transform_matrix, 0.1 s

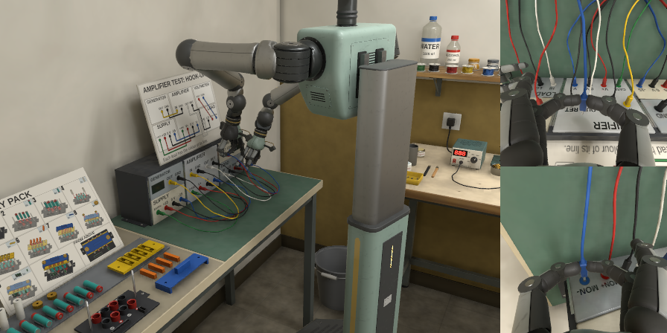R 629 -75 46, 13 32 -94, -35 90 25, 5, tips 0 -13 128, 23 77 145, 0 10 131, -23 88 141. L 520 141 179, 23 7 -97, -23 97 1, 5, tips 0 12 128, 23 -79 145, 0 -10 131, -23 -84 143. Base. Camera -892 1245 815, 70 -61 -36, -66 -75 -3
right matrix: -0.926 -0.354 0.130 0.629 -0.299 0.900 0.316 -0.075 -0.229 0.254 -0.940 0.046; gripper: 0.005; thumb: 0.000 -0.013 0.128; index: 0.023 0.077 0.145; middle: 0.000 0.010 0.131; ring: -0.023 0.088 0.141
left matrix: -0.946 -0.229 0.230 0.520 -0.220 0.973 0.067 0.141 -0.239 0.013 -0.971 0.179; gripper: 0.005; thumb: 0.000 0.012 0.128; index: 0.023 -0.079 0.145; middle: 0.000 -0.010 0.131; ring: -0.023 -0.084 0.143
base: 0.000 0.000 0.000

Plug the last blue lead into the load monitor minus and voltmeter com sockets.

right matrix: -0.932 -0.338 0.134 0.634 -0.283 0.906 0.314 -0.072 -0.228 0.254 -0.940 0.042; gripper: 0.000; thumb: 0.000 -0.004 0.124; middle: 0.000 -0.003 0.122
left gripper: 0.000; thumb: 0.000 -0.005 0.115; middle: 0.000 0.018 0.107; ring: -0.023 -0.088 0.140
